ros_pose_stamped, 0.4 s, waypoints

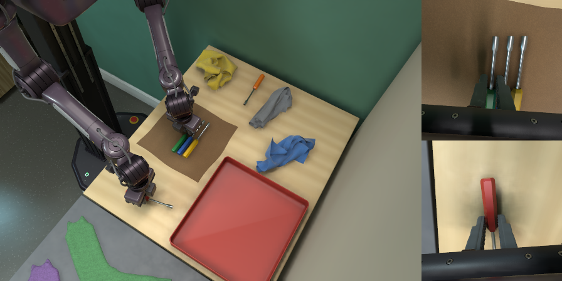R 419 -256 826, 0 0 -100, -23 97 0, 18. L 397 25 827, 0 18 -98, 100 -1 0, 13. Base. Camera 799 -510 1957, -24 42 -88, 85 53 2
right_pose: {position: {x: 0.4193, y: -0.2559, z: 0.8264}, orientation: {x: -0.115, y: 0.993, z: 0.001, w: 0.002}}
right_gripper: {position: 0.0183}
left_pose: {position: {x: 0.3971, y: 0.0245, z: 0.8267}, orientation: {x: -0.707, y: -0.702, z: -0.064, w: 0.062}}
left_gripper: {position: 0.0127}
base: {forward: 0.0000, left: 0.0000, turn_left: 0.000}

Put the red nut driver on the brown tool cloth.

right_pose: {position: {x: 0.4202, y: -0.2456, z: 0.8556}, orientation: {x: -0.053, y: 0.999, z: -0.003, w: 0.001}}
right_gripper: {position: 0.0000}
left_pose: {position: {x: 0.3986, y: 0.0281, z: 0.8538}, orientation: {x: -0.705, y: -0.704, z: -0.061, w: 0.063}}
left_gripper: {position: 0.0167}
base: {forward: -0.0001, left: -0.0001, turn_left: 0.000}
